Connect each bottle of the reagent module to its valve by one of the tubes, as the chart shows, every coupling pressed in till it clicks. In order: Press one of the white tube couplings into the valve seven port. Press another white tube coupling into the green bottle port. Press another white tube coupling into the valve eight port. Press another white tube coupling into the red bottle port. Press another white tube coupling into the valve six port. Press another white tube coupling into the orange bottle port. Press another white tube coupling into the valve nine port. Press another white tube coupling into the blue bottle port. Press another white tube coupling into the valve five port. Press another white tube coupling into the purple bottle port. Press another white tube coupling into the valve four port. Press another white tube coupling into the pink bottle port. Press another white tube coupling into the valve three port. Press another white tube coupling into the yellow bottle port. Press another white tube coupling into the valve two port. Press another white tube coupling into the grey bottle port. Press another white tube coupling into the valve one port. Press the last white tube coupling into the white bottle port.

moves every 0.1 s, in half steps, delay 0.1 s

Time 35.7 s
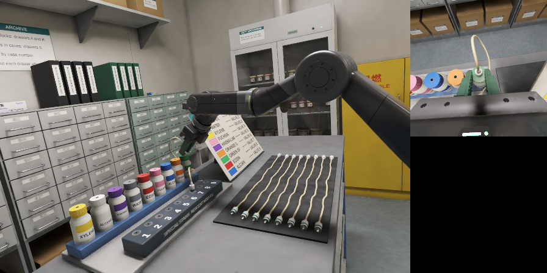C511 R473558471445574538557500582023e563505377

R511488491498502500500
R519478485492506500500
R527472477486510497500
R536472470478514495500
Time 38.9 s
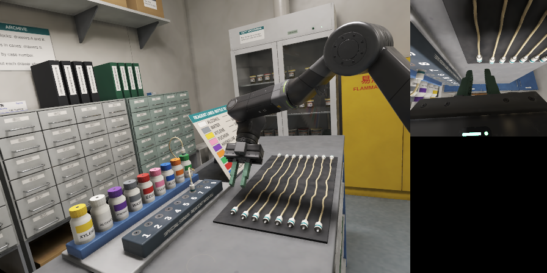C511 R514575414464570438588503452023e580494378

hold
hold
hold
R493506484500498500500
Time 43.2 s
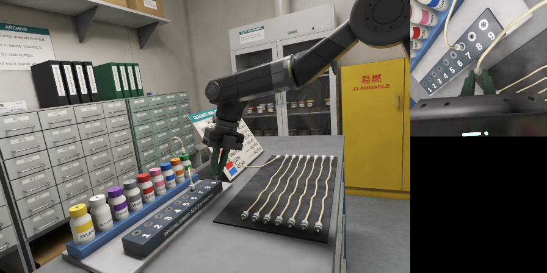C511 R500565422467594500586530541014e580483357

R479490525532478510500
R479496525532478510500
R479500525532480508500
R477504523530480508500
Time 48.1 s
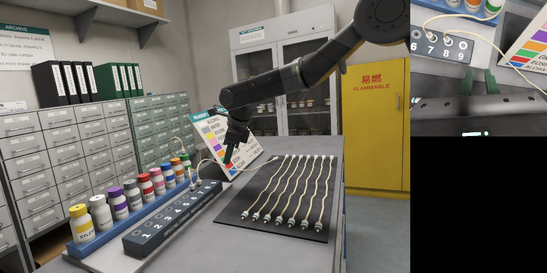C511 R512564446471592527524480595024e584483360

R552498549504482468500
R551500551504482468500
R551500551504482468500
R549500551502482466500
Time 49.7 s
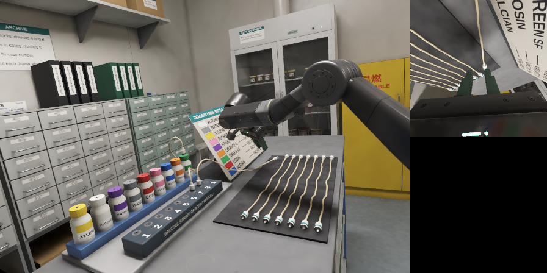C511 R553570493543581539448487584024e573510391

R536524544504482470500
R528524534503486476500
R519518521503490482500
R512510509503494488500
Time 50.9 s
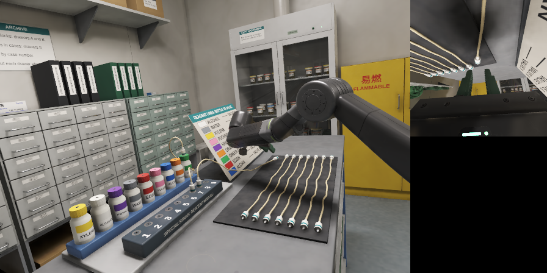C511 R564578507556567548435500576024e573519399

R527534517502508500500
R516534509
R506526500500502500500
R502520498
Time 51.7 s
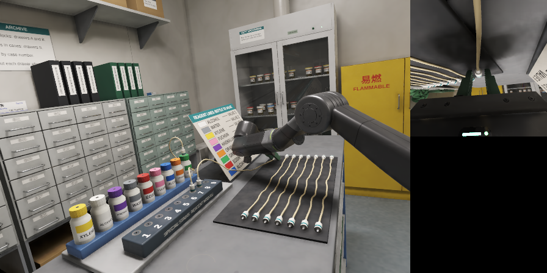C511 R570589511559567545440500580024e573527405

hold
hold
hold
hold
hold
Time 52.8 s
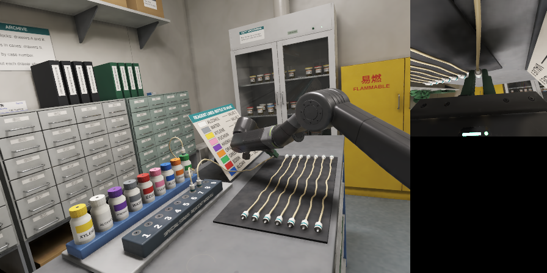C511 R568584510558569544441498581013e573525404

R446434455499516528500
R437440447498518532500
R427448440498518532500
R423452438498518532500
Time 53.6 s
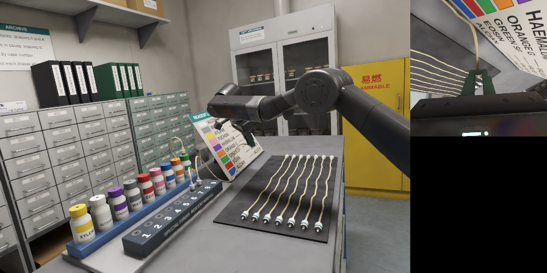C511 R538563486531590531469479593013e568513391

R415472433498518534500
R415472433498518532500
R415474435498518532500
R413476437498518534500
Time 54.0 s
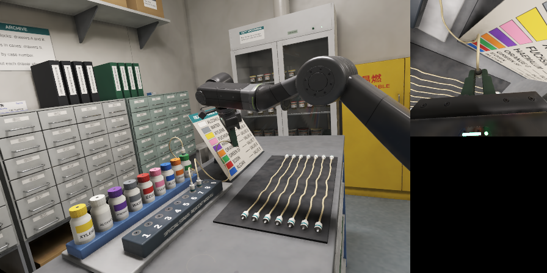C511 R520557472512596527488475596013e566507383

R413478435498518534500
R413480435498516532500
R413482437498516532500
R411482437498518532500
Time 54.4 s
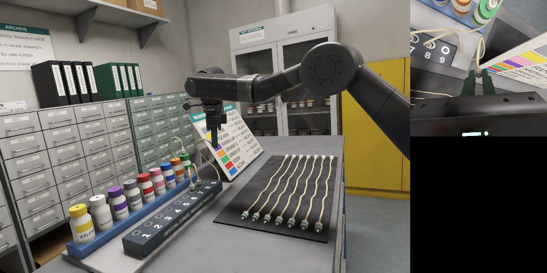C511 R503553460495597525505475597013e565501374

R411482437498518532500
R411484439498518534500
R411486441498518534500
R411488441498516532500
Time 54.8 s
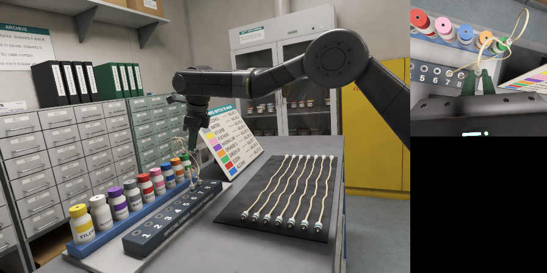C511 R481550445473593526526481595013e564498366

R409490441500516532500
R409492443500518534500
R413498449498518532500
R418504456498516530500
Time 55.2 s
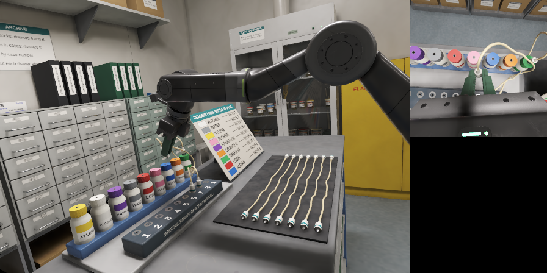C511 R461548433455584531542490590013e561496359

R430510466499512526500
R445512477501510522500
R464512490501508514500
R480510497500504508500
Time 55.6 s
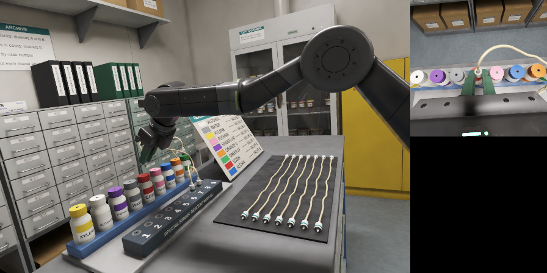C511 R446551427444576535552499586013e556498355

R494504500
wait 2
R502498500
R502500500
R502510500
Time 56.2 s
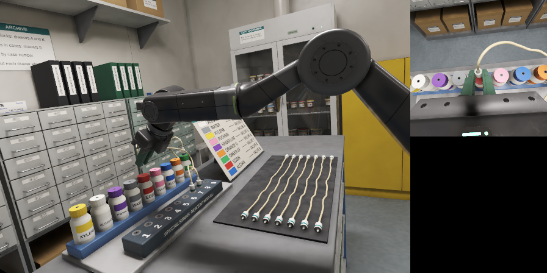C511 R445552426443575535553500585013e555500355

R502520500
R502524500
R502522500
R504520498
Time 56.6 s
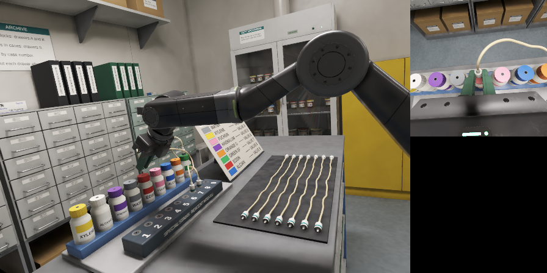C511 R445556427443575535553500585013e554500355

R504520498
R504526498
R502530498
R502530498498500496500
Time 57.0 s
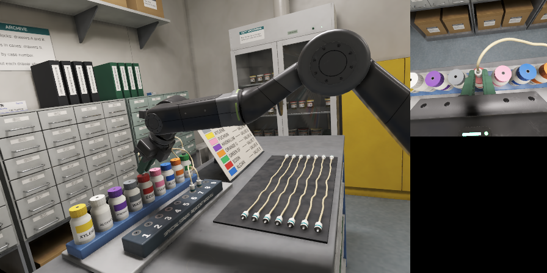C511 R445558427442573536553500585013e554500355

R500526498
R502508498
R502496498
R502494498
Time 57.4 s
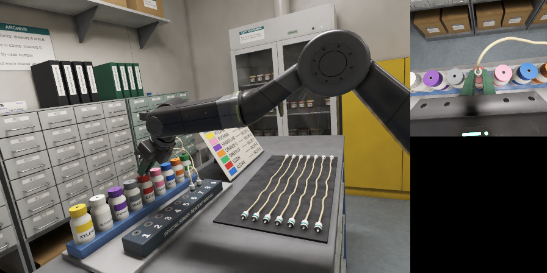C511 R445559427442573536553500585013e554500355

hold
hold
R502494498500500500510
hold
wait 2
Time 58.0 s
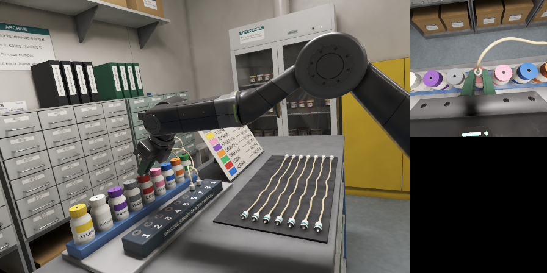C511 R445559427444575535553500585013e554501355

hold
hold
R506498498
R512490495
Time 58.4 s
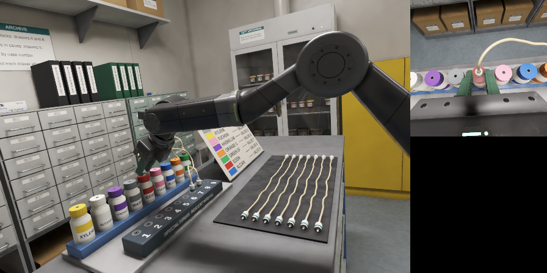C511 R445558426443575535553500585023e554500355

R523480489494504500500
R535470484488510497500
R545470482482514497500
R549474481476518495500
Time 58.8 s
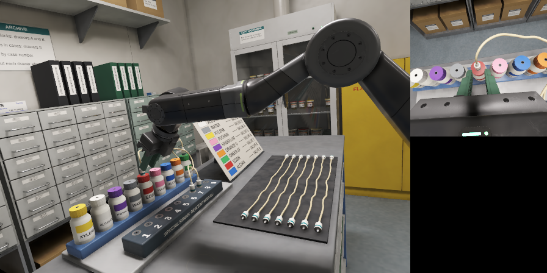C511 R450554424446577533557504582023e557497353

R551480483470520492500
R551484483470520492500
R555492485470520492500
R555494485470522492500
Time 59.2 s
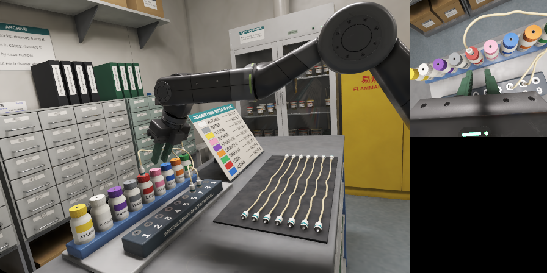C511 R460550421453585525567516572023e563492353

R555498487468522492500
R555500487468522492500
R557502487470522494500
R557506487470520492500
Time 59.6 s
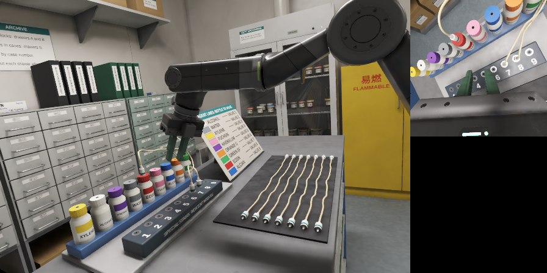C511 R473550418462592510580528553023e567489354

R555508487470520492500
R553510489470522492500
R553512489470522492500
R553514489470520492500
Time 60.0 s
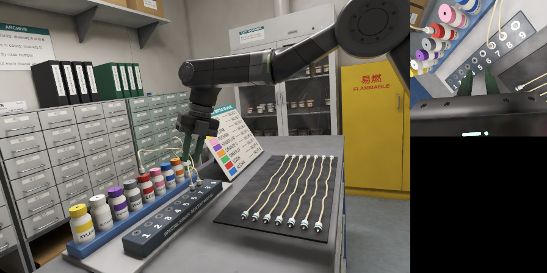C511 R484552415467594496589533532023e572487356

R553514489470520494500
R551516489470522494500
R551516491470522492500
R549518491470520492500
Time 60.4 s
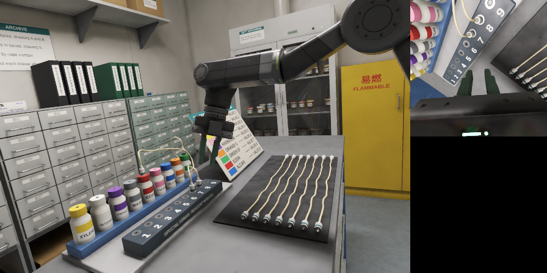C511 R495556413469593480594533510023e577485358

R549520491470520492500
R547522488470520492500
R545522488470522492500
R545524490470522494500
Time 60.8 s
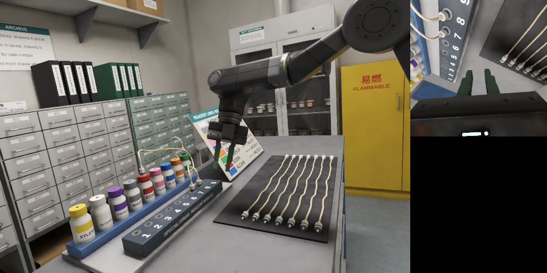C511 R505561411470588464595527488023e580485362

R545526490470520494500
R543526488470520492500
R537528488470522492500
R535532488470522492500
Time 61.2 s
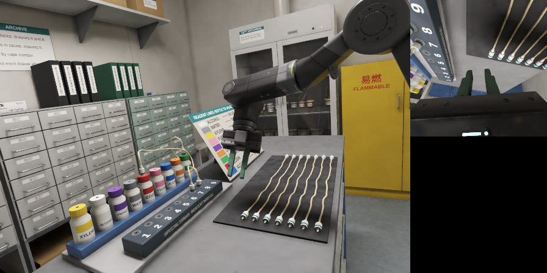C511 R514567409467580450593517467023e584485366

R529534485470520494500
R523534485472518495500
R515530487478516495500
R507522488484512495500
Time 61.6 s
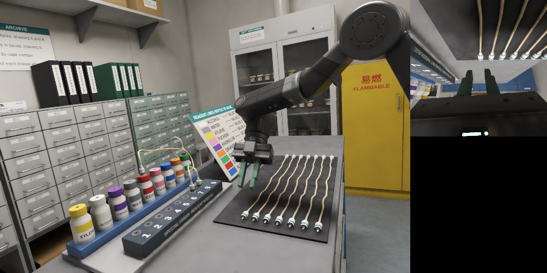C511 R520574407463570439587504451023e585487371

R502512492490508497500
hold
R502500498
hold
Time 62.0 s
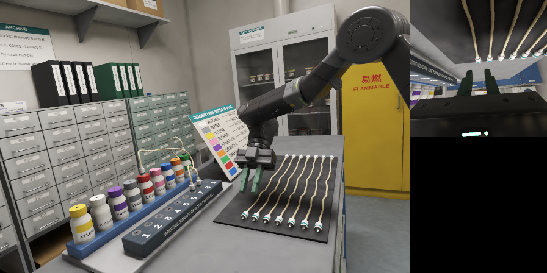C511 R521577406461567437585500447023e585488374

hold
R491506485500498500500
R481516471500496500500
R476528465500496500500
R478534467502496500500
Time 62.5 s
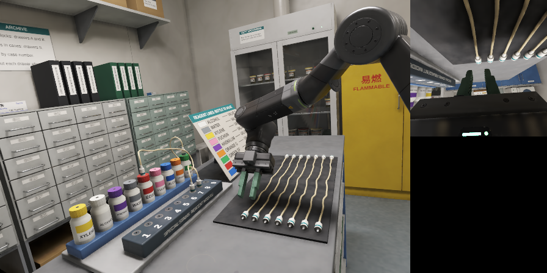C511 R518579402462567436586499449023e583489373

R487534479
R497530490
R500522496
R500516498
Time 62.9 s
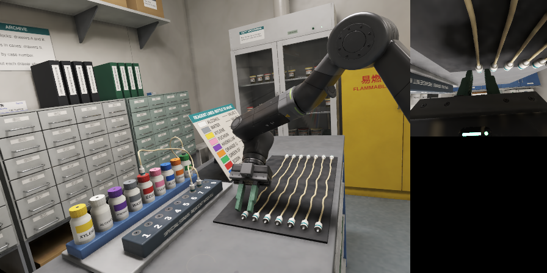C511 R515587398463567436586500450023e580491373

hold
R502502498
R502498498500500500477
hold
hold
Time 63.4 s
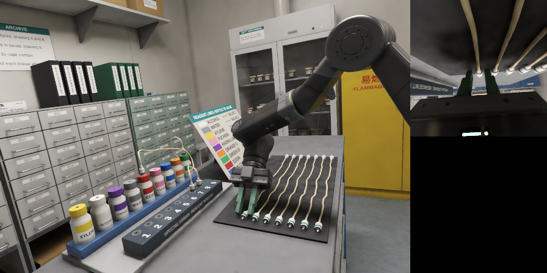C511 R515588398463567436586500450023e579492374

hold
hold
hold
R500492500504496502500
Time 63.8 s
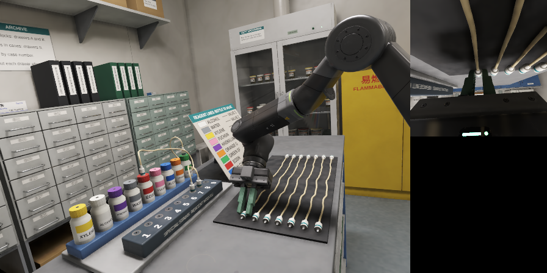C511 R515588398463567436586500450013e579492374

R500484500510492503500
R500474500518488505500
R498468502524482505500
R494466504528480507500
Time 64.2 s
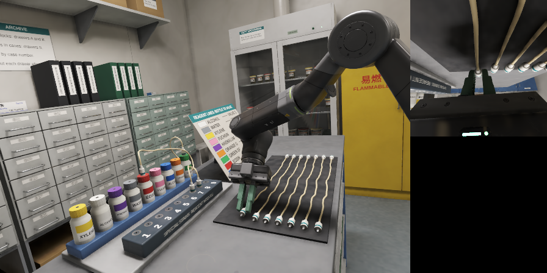C511 R515586399465571439589505455013e580490371

R490470505530478508500
R488470507532478508500
R486470507532478508500
R486470507532480508500
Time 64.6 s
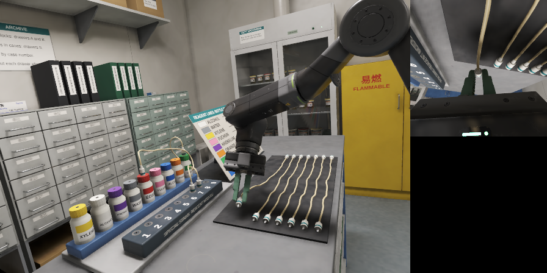C511 R513580400469580448594517470013e581485365

R481474509530480508500
R479474511530478508500
R477476511530478506500
R475476511532480508500
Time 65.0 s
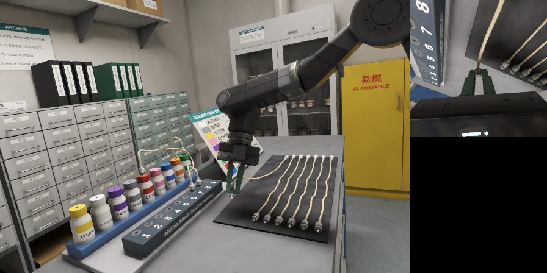C511 R509573403471589465596528493013e582483359

R475478511532480508500
R473478513530478508500
R471480513530478508500
R471482513532478508500
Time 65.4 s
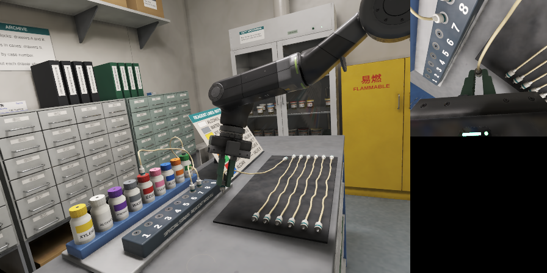C511 R503568405471594481593532515013e582481354

R469484514532478508500
R467486514530478508500
R467490514530480508500
R467490514532480508500
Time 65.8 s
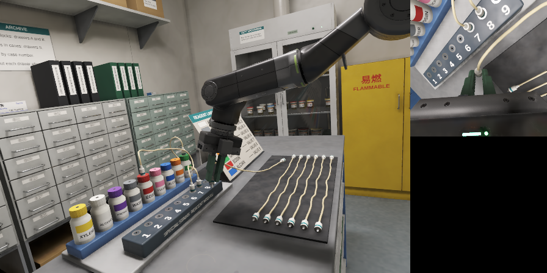C511 R496565409467595497587531538013e581480351

R467492516532478508500
R467496516530478508500
R467500516530478508500
R467502514532478510500
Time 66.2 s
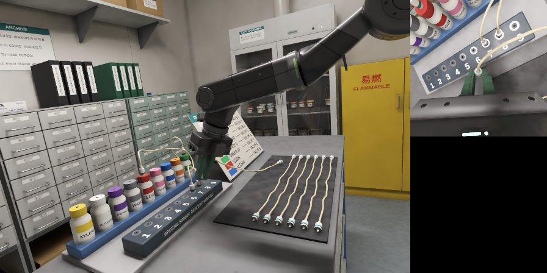C511 R489564412461591513578525558013e579481349

R467506514532478510500
R469512514530480508500
R473516515530480508500
R477518513530480508500
